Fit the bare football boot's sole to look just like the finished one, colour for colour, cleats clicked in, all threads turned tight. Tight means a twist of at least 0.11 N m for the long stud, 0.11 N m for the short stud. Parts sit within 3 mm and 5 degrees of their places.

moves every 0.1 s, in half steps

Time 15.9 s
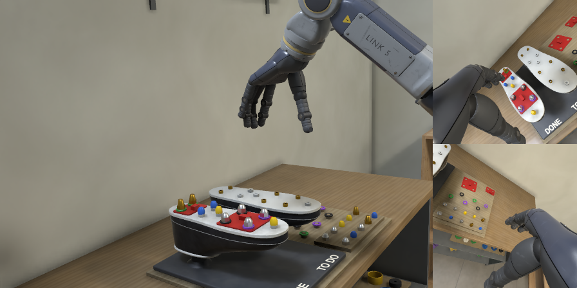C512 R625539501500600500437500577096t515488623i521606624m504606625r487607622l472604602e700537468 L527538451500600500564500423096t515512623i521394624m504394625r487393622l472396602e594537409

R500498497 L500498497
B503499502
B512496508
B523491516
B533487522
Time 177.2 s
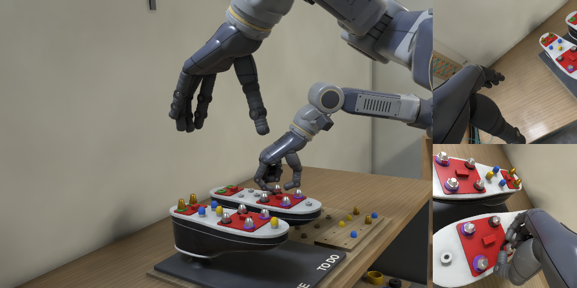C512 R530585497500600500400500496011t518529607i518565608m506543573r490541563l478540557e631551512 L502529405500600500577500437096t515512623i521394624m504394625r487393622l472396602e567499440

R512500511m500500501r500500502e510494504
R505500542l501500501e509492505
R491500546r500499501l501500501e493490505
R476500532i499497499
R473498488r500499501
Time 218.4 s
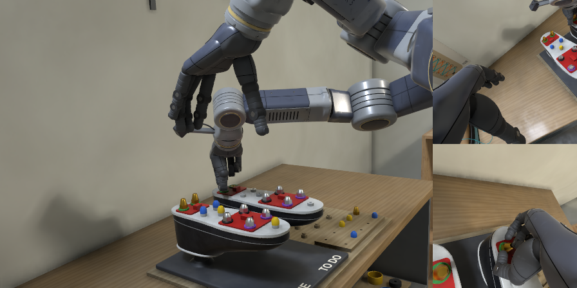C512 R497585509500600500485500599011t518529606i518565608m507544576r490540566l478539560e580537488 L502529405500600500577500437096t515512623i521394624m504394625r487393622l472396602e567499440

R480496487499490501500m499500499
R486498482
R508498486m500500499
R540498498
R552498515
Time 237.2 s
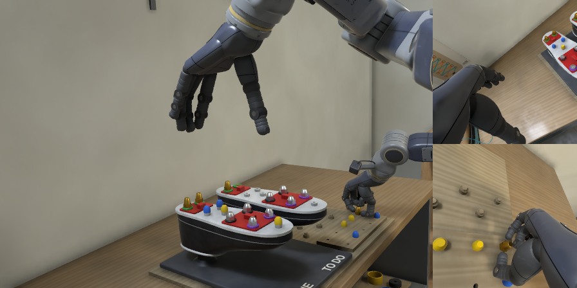C512 R589620543500600500458500591014t517526606i517567607m506543574r490541566l478539560e672568486 L502529405500600500577500437096t515512623i521394624m504394625r487393622l472396602e567499440

Ri500495500
Rt500504500
Ri501495500
Rt500502500
Rt500497500i501496500
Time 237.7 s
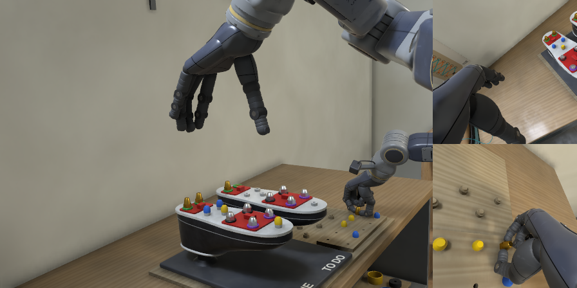C512 R589620543500600500458500591005t518531607i519560608m506543574r490541566l478539560e672568486 L502529405500600500577500437096t515512623i521394624m504394625r487393622l472396602e567499440

Rt500500499i500499499
Rt500504498i500497498m500500498r500500498l501500498
Rt501508497i501495497m500500497r500500497
Ri501494497m500500497l501501497
R500482497t500507497i501492497m500500497r500500497
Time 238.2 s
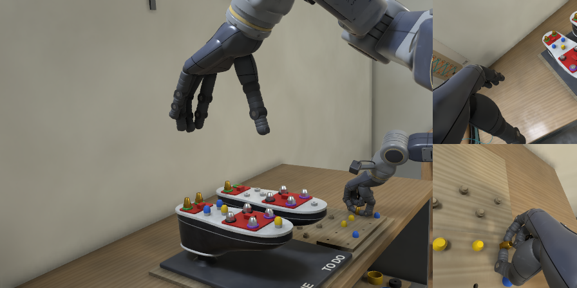C512 R589620543500600500458500591004t518532606i519559607m506544571r490541564l479539557e672568486 L502529405500600500577500437096t515512623i521394624m504394625r487393622l472396602e567499440

R498460496t500507497m500500497r500500497l501500497e505484515
R478444491500488500500m500500497r500500497l500500498
R445436483500470500500m500500497r500500497l500500498
R418436474500456500500m500500497r500500497l500500498
R405440470500450500500
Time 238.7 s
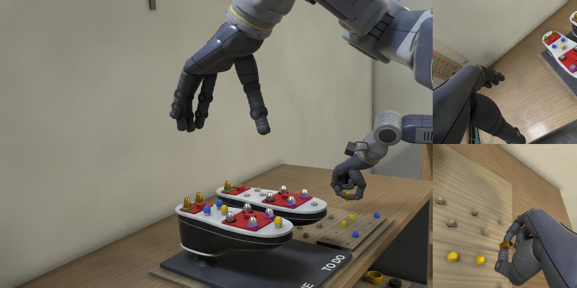C512 R578606540500600500441500581004t518533606i518559608m506544566r490540559l479540554e669561496 L503529405500600500577500437096t515512623i521394624m504394625r487393622l472396602e567499440

R400446468500450500500m500500497r500501498l500501498e448454569
R398450466500452500500e438452565
R397452465499452501500e430454555
R397454465500450503500m500501499r499501499l500501499e423456546
R395458466501450501500
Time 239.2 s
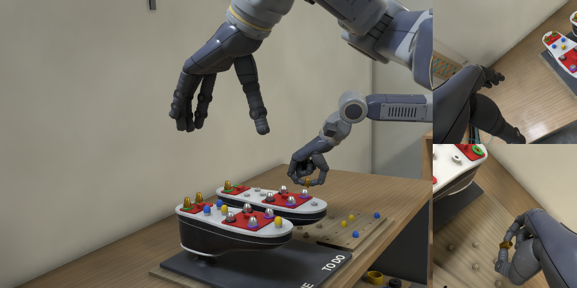C512 R550593532500600500411500545004t518533606i518559608m507544563r490541557l478541552e651548512 L502529405500600500577500437096t515512623i521394624m504394625r487393622l472396602e567499440

R395460466500450500500
R394462465499450501500r500501499
R394464465500452503500
R397468465501452501500
R401476466501454501500
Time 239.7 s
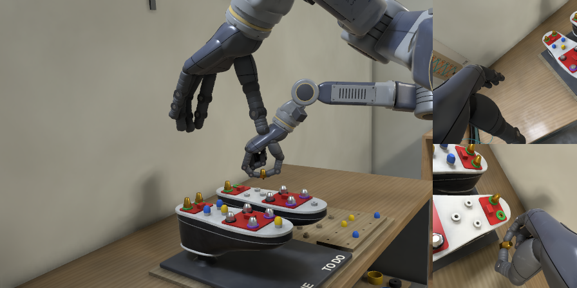C512 R521583523501600500400501499004t518533606i518559608m506545563r490543556l478541551e623539516 L502529405500600500577500437096t515512623i521394624m504394625r487393622l472396602e567499440

R418488471499464501500e406476479
R441502478500480500500
R470506489501492501500
R491504495
hold
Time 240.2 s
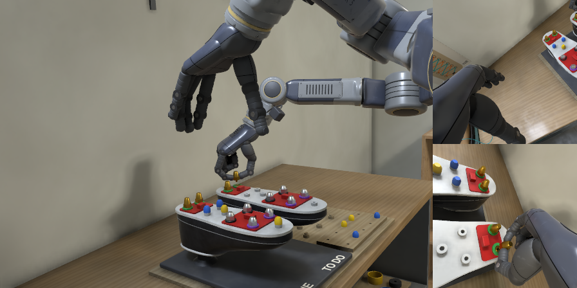C512 R507583519500600500402500481004t518533606i518559608m506545563r490543556l478541551e608535512 L502529405500600500577500437096t515512623i521394624m504394625r487393622l472396602e567499440

hold
hold
hold
R503504497
R504510496t500506497i502491495
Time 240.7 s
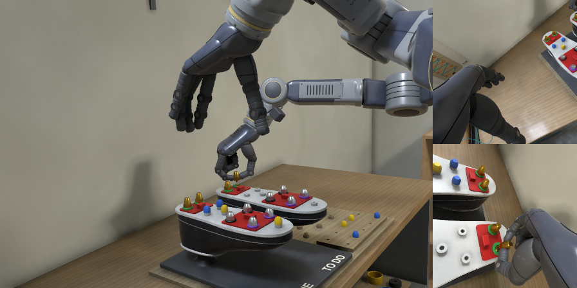C512 R507584519500600500402500481004t518533606i518559608m506545563r490543556l478541551e608536512 L502529405500600500577500437096t515512623i521394624m504394625r487393622l472396602e567499440

R504510496
R503506497
R501504499
R500504497500504500500
R501502496500524500500
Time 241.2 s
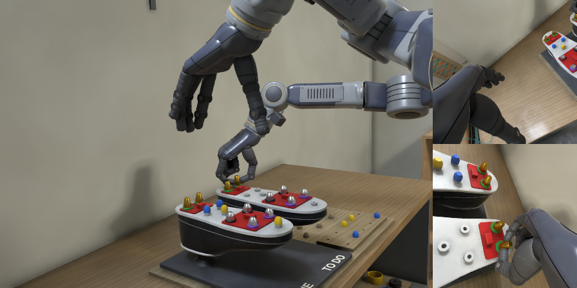C512 R507586519500600500402500483004t517532607i519559608m506545563r490543556l478541551e608537512 L502529405500600500577500437096t515512623i521394624m504394625r487393622l472396602e567499440

R503500497501548501500
R504500498500564500500e515488511
R504500498500570500500
R504500498500568500500
R503498497500560500500
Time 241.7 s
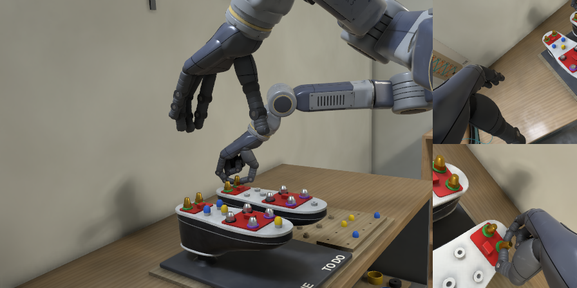C512 R507586519500600500407500537004t517533607i519559608m506545563r490543556l478541551e611535514 L502529405500600500577500437096t515512623i521394624m504394625r487393622l472396602e567499440

R503498497500536500500
hold
R501498499500502500500
hold
Rt501505498i501494497
Rt500502499i500498499
Rt500499500i500501500
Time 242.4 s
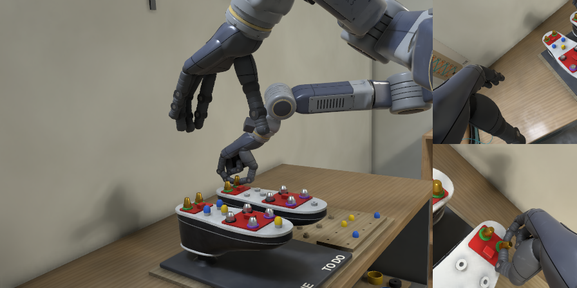C512 R508586519500600500414500551005t517532607i519559608m506545563r490543556l478541551e609535513 L502529405500600500577500437096t515512623i521394624m504394625r487393622l472396602e567499440

Rt500498500i500502500
Rt500496501i500503500
Rt500496501i500503500
Rt500497500i500504500m500500501r500500501
Rt500500499i499503500m500499505r500499504l501498503
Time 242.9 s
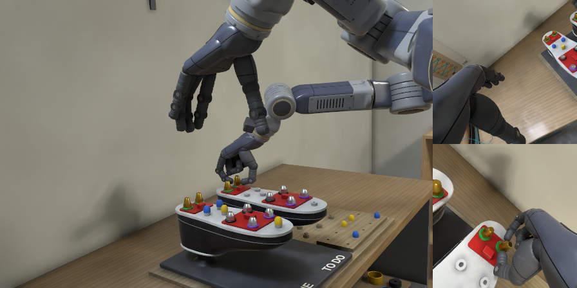C512 R507586519500600500414500552012t517528607i519564608m506545564r490542557l478541551e609535513 L502529405500600500577500437096t515512623i521394624m504394625r487393622l472396602e567499440

R503498497500496500500m500500506l501498506
R501494496500474500500m500500506r500498506
R500490494500456500500m500500506r500499505l500500502
R499492483500466500500m500499505r500499505l500500502e503496503
R499494472r500500502e497494500
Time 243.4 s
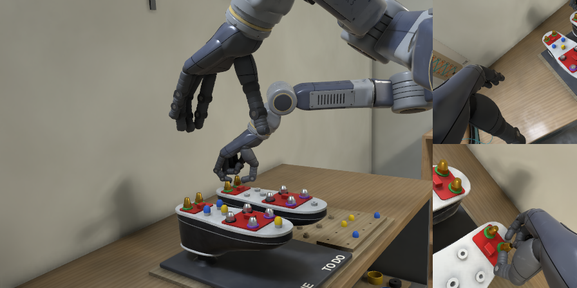C512 R507585517500600500405500530011t517529606i518565608m506543573r490540565l478539557e611535514 L502529405500600500577500437096t515512623i521394624m504394625r487393622l472396602e567499440

R506498476r500500502l500500502e501498501
R514500491l500500502
R518498522
R518498546
R499500545i500498499
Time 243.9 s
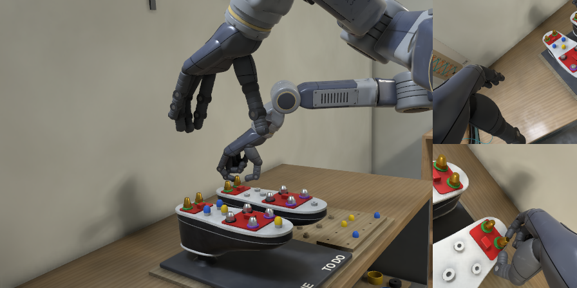C512 R510585521500600500405500531011t517529606i518566608m506543574r490540566l478539559e614535515 L502529404500600500577500437096t515512623i521394624m504394625r487393622l472396602e567499440

R478500521
R471498479
R478498450
R502498448t502501500e497498500
R523500469t504502499
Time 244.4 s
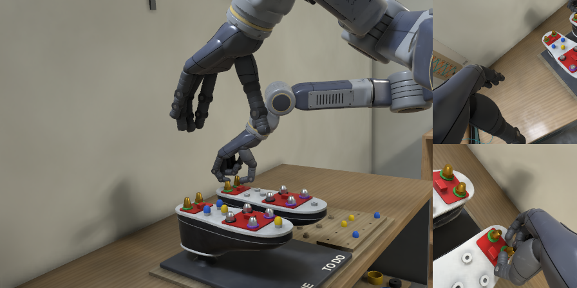C512 R507585515500600500405500530011t517528607i518565608m506543574r490540566l478539560e610534513 L502529405500600500577500437096t515512623i521394624m504394625r487393622l472396602e567499440

R530500517
R526500546t501500500
R519500542t499500500
Rt499500500
R503498500
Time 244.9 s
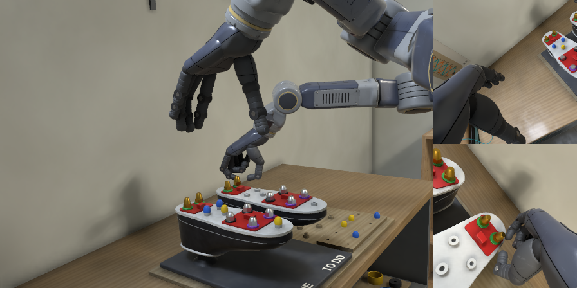C512 R511585522500600500405500531010t517529606i518565608m506543574r490540566l478539560e615535515 L502529405500600500577500437096t515512623i521394624m504394625r487393622l472396602e567499440

hold
hold
hold
R500498497
R500498497
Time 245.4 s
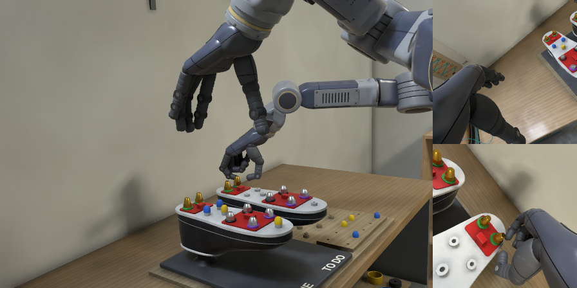C512 R511585521500600500405500531010t517529606i518565608m506543574r490540566l478539560e615535515 L502529405500600500577500437096t515512623i521394624m504394625r487393622l472396602e567499440

hold
hold
R483500501
R469500501
R468498476
R480498451e477492492
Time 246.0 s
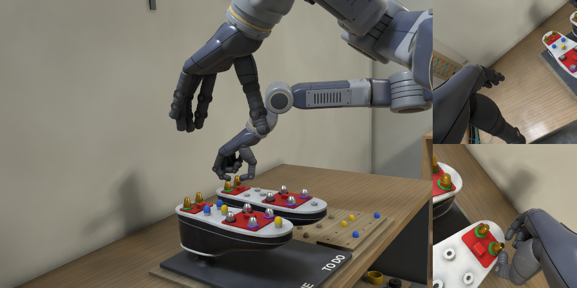C512 R506585521500600500405500531011t514528607i518565608m506543574r490540566l478539560e610534513 L502529405500600500577500437096t515512623i521394624m504394625r487393622l472396602e567499440

R502498448t503501500
R521500471t505502499
R530500517t502501500
R522500544t500501500
R500500544t499500500
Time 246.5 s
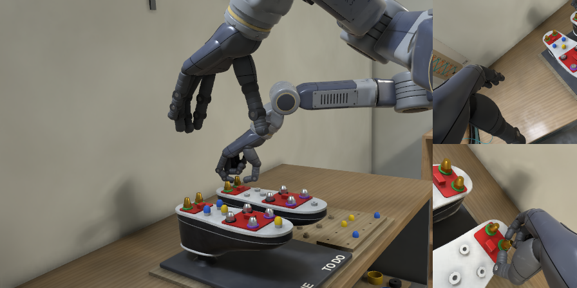C512 R509585519500600500405500530010t518529607i518566608m506543574r490540566l478539560e613535515 L502529404500600500577500437096t515512623i521394624m504394625r487393622l472396602e567499440

R481498521
R471498479
R478498450e476494491
R501498446
R518500465t506501499
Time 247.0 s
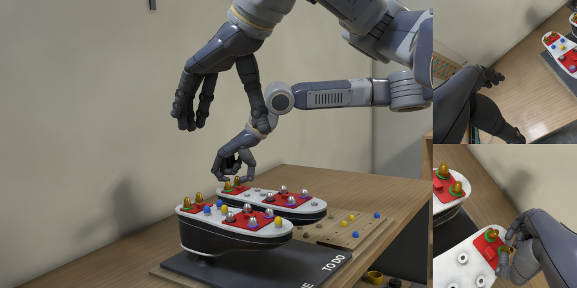C512 R506585516500600499405500530011t516528607i518565608m506543574r490540566l478539560e609534513 L503529405500600500577500437096t515512623i521394624m504394625r487393622l472396602e567499440

R529500516t502501500
R523500546
R500500544
R480498519t499500500
R471498479
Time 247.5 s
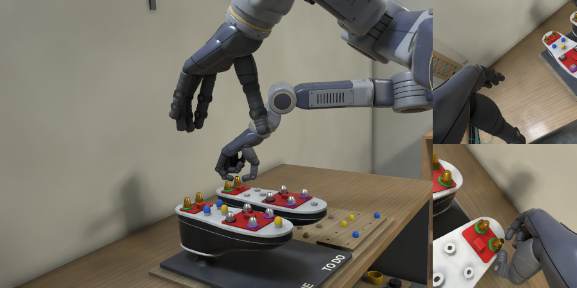C512 R507585522500600499405500531010t518529607i518565608m506543574r490540566l478539560e611534514 L503529405500600500577500437096t515512623i521394624m504394625r487393622l472396602e567499440

R478498450e476494491
R501498446e499494501
R518500465t506502499e519504506
R530500517t502501499e526504510
R525498544
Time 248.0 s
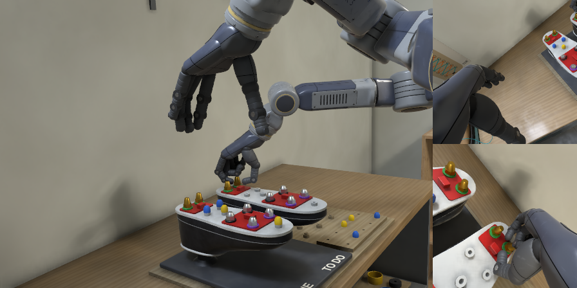C512 R508585516500600500405500530010t518529606i518565608m506543574r490540566l478539560e613534515 L502529404500600500577500437096t515512623i521394624m504394625r487393622l472396602e567499440

R500498544t499500500
R478500521
R471498479
R479498449
R501498446t503500500
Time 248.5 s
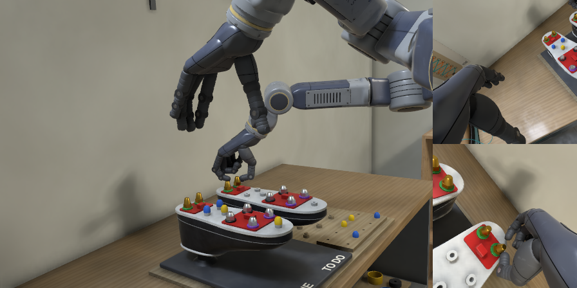C512 R506585519500600500405500531011t513528607i518565608m506543574r490540566l478539560e609534513 L503529405500600500577500436096t515512623i521394624m504394625r487393622l472396602e567499440

R520500464t506501499
R529500516t502501499e527498512
R523500546
R500498544t499500500
R478498521
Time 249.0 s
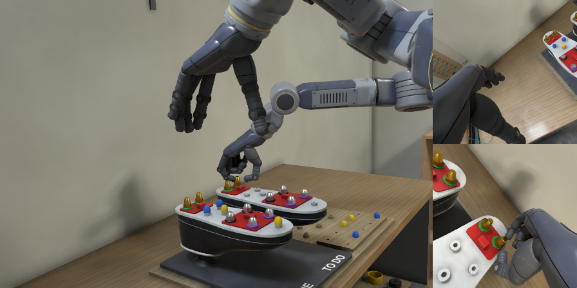C512 R509585522500600500405500531010t518529606i518565608m506543574r490540566l478539560e613534515 L502529405500600500577500437096t515512623i521394624m504394625r487393622l472396602e567499440

R471498479
R479498449
R501498446
R518500465t506501499e517500508
R530500514t502501500
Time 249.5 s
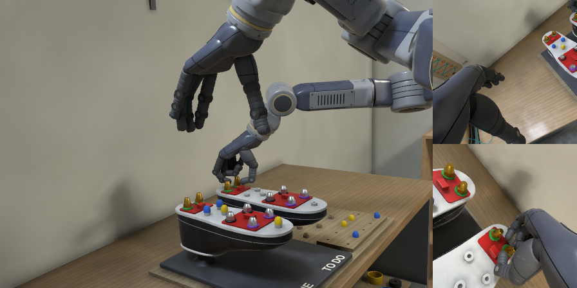C512 R507585515500600500405500530010t517529606i518565608m506543574r490540566l478539560e611534514 L502529405500600500577500437096t515512623i521394624m504394625r487393622l472396602e567499440

R523498546
R500500544t499500500
R480500522
R471498479
R479496449
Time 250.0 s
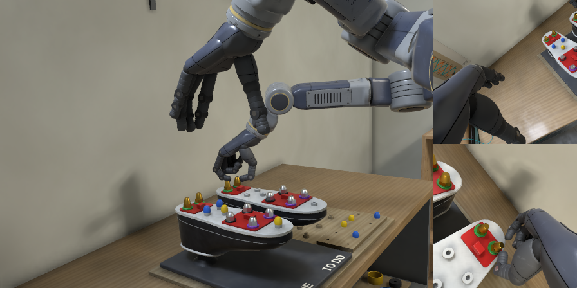C512 R506585522500600500405500531010t515528606i518565608m506543574r490540566l478539560e610534514 L503529405500600500577500437096t515512623i521394624m504394625r487393622l472396602e567499440

R501498446
R520500467t505501499e517500508
R530500514
R522498544t500501500
R500500544
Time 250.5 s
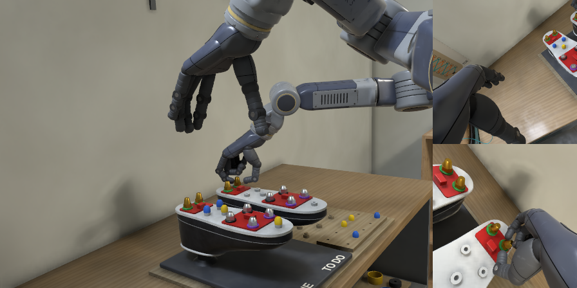C512 R509585519500600500405500530011t518529606i518566608m506543574r490540566l478539560e613534515 L502529404500600500577500437096t515512623i521394624m504394625r487393622l472396602e567499440

R480498522
R471498479
R478498450
R501498446t503500500e499500499
R520500464t506501499e517500508
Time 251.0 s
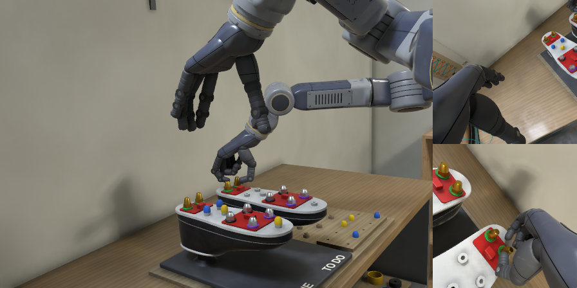C512 R506585516500600499405500530010t516529607i518565608m506543574r490540566l478539560e609534513 L503529405500600500577500436096t515512623i521394624m504394625r487393622l472396602e567499440

R529500516e527500512
R523500546t500501500
R500498544t499500500
R480500522
R471498479
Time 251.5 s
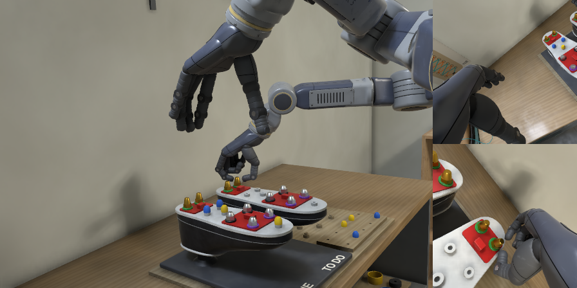C512 R507586522500600499405500530010t517529606i518565608m506543574r490540566l478539560e611534514 L503529405500600500577500437096t515512623i521394624m504394625r487393622l472396602e567499440

R479496449
R501498446
R520500467t505501499e517498508
R529500516e527496512
R523498546t501500500
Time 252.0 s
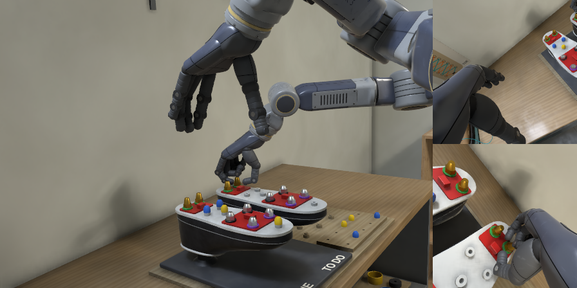C512 R508585516500600500405500530011t518528606i518565608m506543574r490540566l478539560e613533515 L502529404500600500577500437096t515512623i521394624m504394625r487393622l472396602e567499440

R500500544t499500500
R483500530501502499500
R472498480
R478496450
R494498454
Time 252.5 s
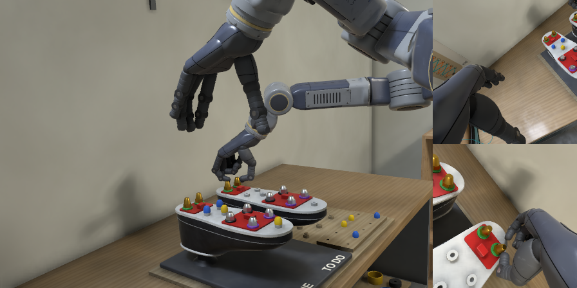C512 R506586520501600501405500531011t512528607i518565608m506543574r490540566l478539560e609533513 L503529406500600500577500436096t515512623i521394624m504394625r487393622l472396602e567499440

R504498471t507501499
R511498502
R511500515t501501500
R508500512
hold
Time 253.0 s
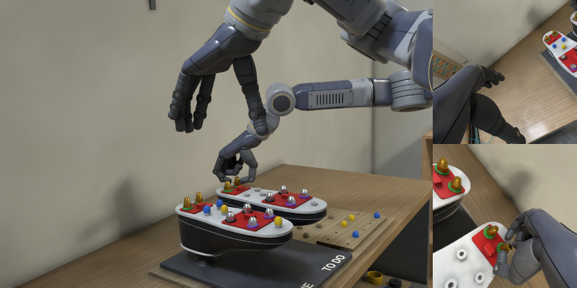C512 R507586518500600500405500530010t518529606i518565608m506543574r490540566l478539560e611534514 L502529405500600500577500437096t515512623i521394624m504394625r487393622l472396602e567499440

hold
hold
hold
hold
hold
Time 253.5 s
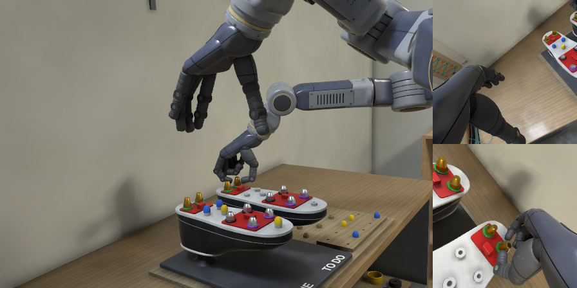C512 R507585518500600500405500530010t518529607i518565608m506543574r490540566l478539560e611534514 L502529405500600500577500437096t515512623i521394624m504394625r487393622l472396602e567499440

R503498500
hold
hold
hold
R500500497500470500500t500499500i500501500e500490503
R500502497500440500500
